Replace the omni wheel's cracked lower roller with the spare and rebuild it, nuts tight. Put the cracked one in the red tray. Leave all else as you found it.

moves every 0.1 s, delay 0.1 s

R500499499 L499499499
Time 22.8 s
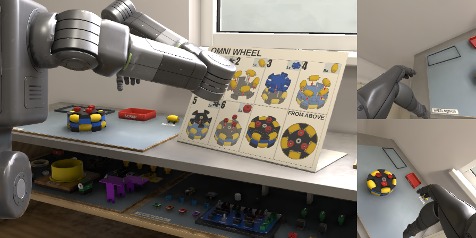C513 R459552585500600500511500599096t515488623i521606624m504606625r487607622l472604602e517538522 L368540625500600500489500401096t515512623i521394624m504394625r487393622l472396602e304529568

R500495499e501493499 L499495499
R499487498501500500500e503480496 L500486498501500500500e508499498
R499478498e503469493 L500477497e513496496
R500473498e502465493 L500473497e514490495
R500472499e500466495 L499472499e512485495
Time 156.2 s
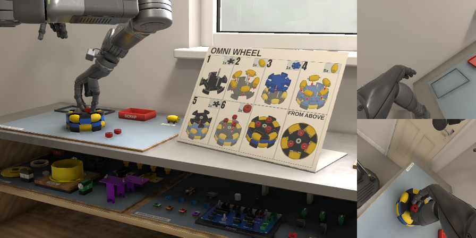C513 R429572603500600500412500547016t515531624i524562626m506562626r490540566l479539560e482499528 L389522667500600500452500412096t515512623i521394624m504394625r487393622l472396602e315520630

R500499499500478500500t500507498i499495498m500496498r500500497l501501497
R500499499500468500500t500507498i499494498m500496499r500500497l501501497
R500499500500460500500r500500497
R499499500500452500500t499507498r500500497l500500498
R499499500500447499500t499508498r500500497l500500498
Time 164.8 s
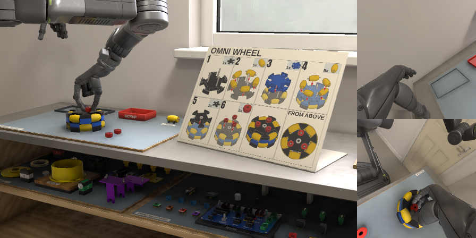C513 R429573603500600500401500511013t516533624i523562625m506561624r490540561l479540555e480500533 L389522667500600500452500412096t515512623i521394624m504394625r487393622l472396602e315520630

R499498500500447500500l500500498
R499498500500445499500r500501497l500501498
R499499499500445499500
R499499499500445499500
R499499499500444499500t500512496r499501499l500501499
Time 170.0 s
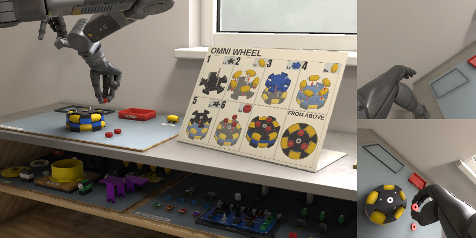C513 R442566601499600500552500586013t514534624i524561625m506561625r490543556l478542551e483489527 L389521667500600500452500412096t515512623i521394624m504394625r487393622l472396602e315520630

R524500496500546499500e492505521
R523501496499546500500e491507521
R521502497499545500500t502511496i498493498e490508521
R516508497499546500500
R510514498499546499500
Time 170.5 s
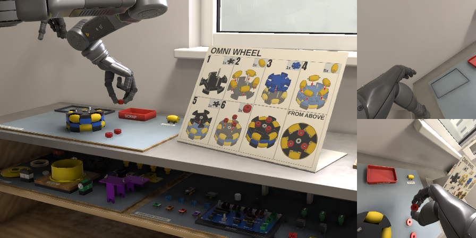C513 R455566600499600501598501520013t514533624i524561625m506561625r490543556l478542551e478493537 L389522667500600500452500412096t515512623i521394624m504394625r487393622l472396602e315520630

R504520498499545499500e482513529
R501523499500545500500e480504529
R500523500500545500500e480509526
R500523500500544500500e482514521
R499522499500538500500e485514516
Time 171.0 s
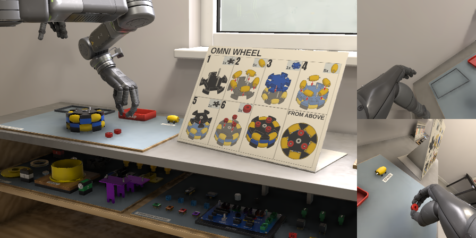C513 R458577599500600500581500441013t515533623i523562625m506561624r490543556l478542551e469499550 L389521667500600500452500412096t515512623i521394624m504394625r487393622l472396602e315520630

R500517499500529500500e489513511
R500512499500518500500
R500508499500508500500
R500504499
R500502499
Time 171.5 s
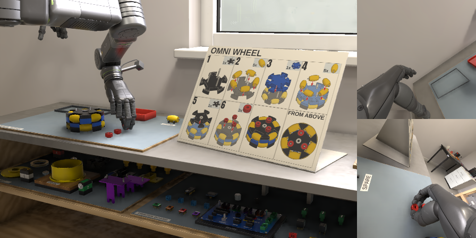C513 R458586599500600499546500411013t515533623i523562625m506561624r490543556l478542551e464505555 L389522667500600500452500412096t515512623i521394624m504394625r487393622l472396602e315520630

R500501499501500500500
hold
hold
Rt501509498i499495498m501496499
Rt500503499i500498499m500499499
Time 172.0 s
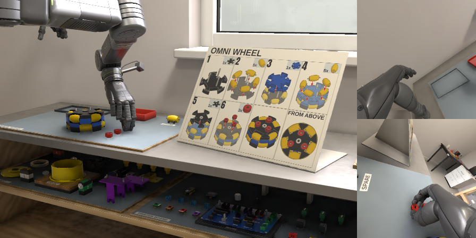C513 R458587599500600500546500411013t515533623i523562625m506561624r490543556l478542551e464505555 L389522667500600500452500412096t515512623i521394624m504394625r487393622l472396602e315520630

Rt500499500i500501500m500501500
Rt500499500i500501500
Rt500499500i500502500m500502500
Rt500498500i500503500m500503500
Rt500495500i500505500m500505500r500499501l500499501
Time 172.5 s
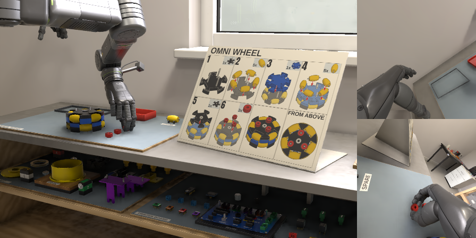C513 R458587599500600500546500411017t514531624i523563625m506563625r490543556l478542551e464505555 L389522667500600500452500412096t515512623i521394624m504394625r487393622l472396602e315520630

Rt501495500i500505500m500505500r500500503
Rt501496500r500499504l501498505
Rm500502501r500499503l501499504
Rt500498501r500498506l501498504
Rl500499504
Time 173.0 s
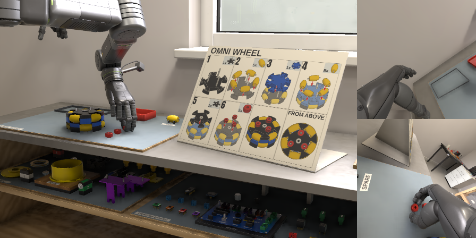C513 R458587599500600500546500411028t515526624i523569625m506569625r490542560l478540555e464505555 L389522667500600500452500412096t515512623i521394624m504394625r487393622l472396602e315520630

Rr500499504l500500504
hold
Rr500500501
Rr500500501
Li499500500m500507500r500502500
Li497500500m500533494r500520501l501508504
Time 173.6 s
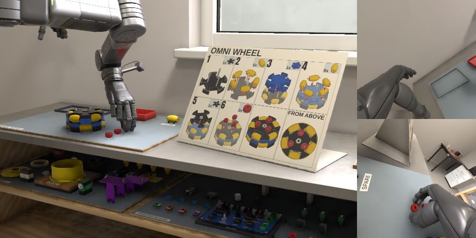C513 R458587599500600500546500411030t515524625i523569625m506570626r490540566l478539559e464505555 L389522667500600500452500412096t515512623i521394624m504394625r487393622l472396602e315520630

Li495500500m501555473r501551487l503537506
Lm502550457r502561457l507561486
Li497500500m502526462r502540448l506552460
Lm501508479r502514464l504525456
Ll500503475
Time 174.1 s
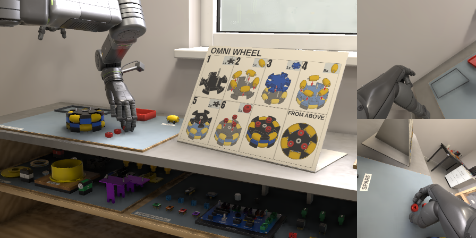C513 R458587599500600500546500411030t515524625i523569625m506570626r490540566l478539560e464505555 L389522667500600500452500412071t515512623i516395624m506456582r490460575l479461578e315520630

Rt500500499 Lm500500495r500500498l500500492
R499498499 L500499498t500498501i500507502r500499496l500499495
R499495499 L502502495500501500500t500492501i500512501
R500489500 L505506489500502500500t500488501i500515498m500500499
R500480500t500500501 L511513481500504500500t500487501i500511494
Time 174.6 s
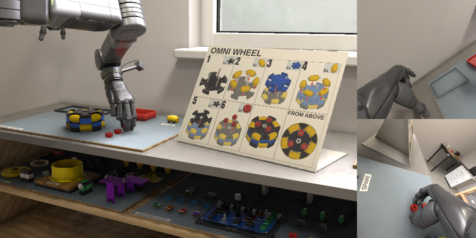C513 R458586599500600500546500411030t515524624i523569625m506570626r490540566l478539560e465505555 L389522666500600500451500413062t515508624i515405626m506456575r490460566l478461560e315520630

R500472499 L516519473501505500500i500511487
R500467499e503475499 L520525466501506500500i501511485
R499466499e501472500 L522528461500507499500t500499497i501510489
R500466498500497500500e501472499 L524531459500508500500t500495493i501510496
R501469496499493500500e501472497 L524531459500508500500t500489485i501510499
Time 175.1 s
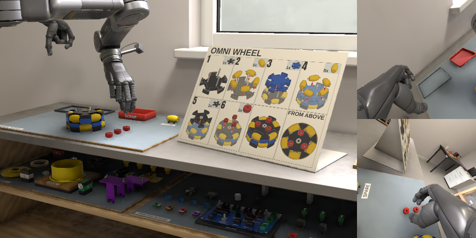C513 R458571599500600501546501411030t515524625i523569625m506570626r490540566l478539560e466495554 L399535650501600501442501418040t515496624i516425608m506456574r490460566l478461560e318529627

R502477494499483500500e503474493 L523531459500508500500t501489484i501505500
R503484491500473500500e507478488 L524530459500508499500t501490489i501505500
R505491487500464500500 L524531458501508499500t501491495
R506495485500458500500 L524531459501508499500t501490499
R506497485500455500500 L524531459500508500500t500497499i500503499
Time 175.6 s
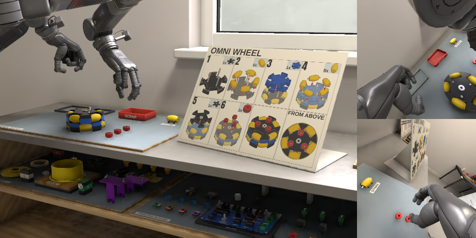C513 R460562595500600500580500440030t515524625i523569625m506570626r490540566l478539560e470482548 L412552629501600502431502428018t517479607i518434608m506456574r490460566l478461560e324540620

R506498485500455500500e519494466 L523530460500508500500t500492497i501510495m500500498r500500498l501500498
R506498485500455499500e520495460 L520528464500507499500t500499500i500499500m501500500r499500500l501500500
R505498484500455500500e520498455 L516523471500506499500t500498500m500500501r500500501
R504497485500455500500e522506445 L510516481500504500500m500500501
R505498485500454500500e522517435 L506510489500503500500e503503496
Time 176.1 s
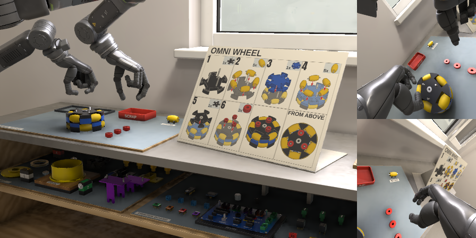C513 R463561587500600500598500519030t515524625i523569625m506570626r490540566l478539560e480478529 L423566611502600502422502437012t517473606i518435608m506456574r490460566l479461559e331548611

R506498485500455500500e517523429 L502505495
R506497485501455500500e509520429 L500500498
R505498485501457500500e502520433
R505497488501462500500e498516443
R504498491500473500500 L499499500
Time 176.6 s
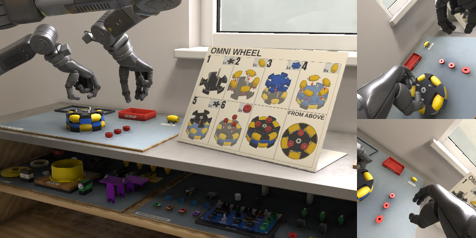C513 R467560579500600500555500584030t515524625i523569625m506570626r490540566l478539560e487487494 L425569609502600502421502438012t517472606i518434608m506456574r490460566l479461560e332549610

R503498495500484500500
R501499498500492500500
R500499499500496500500
hold
hold
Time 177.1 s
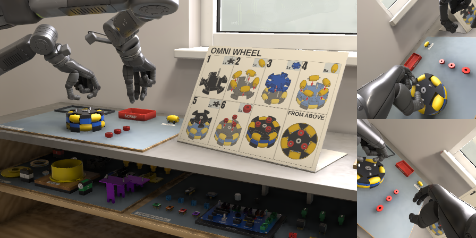C513 R468560577500600500534500594030t515524625i523569625m506570626r490540566l478539560e486490483 L425569609502600502421502438012t517472606i518434608m506456574r490460566l479461560e332549610

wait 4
L499498500
R498499500 L498498500
L498498500
hold
hold
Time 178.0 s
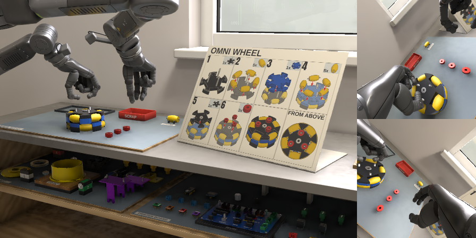C513 R468560577500600500534500594030t515524625i523569625m506570626r490540566l478539560e486490483 L424568609502600502421502438012t517472606i518434608m506456574r490460566l479461560e332549610

R499498500 L499503499
L499509499
L499517500
L499520500500501499500
L499518500
L499512500
